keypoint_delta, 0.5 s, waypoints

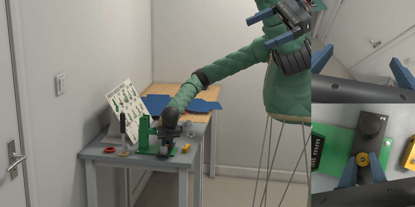R 47 801 2008, -8 89 44, 98 -1 21, 24. L 274 139 1142, -91 40 -4, -22 -41 89, 110. Base. Camera 842, 0 28 96, 100 1 0

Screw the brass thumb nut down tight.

R489500501505499510531501492 L500500500500500500500500500 B500500501
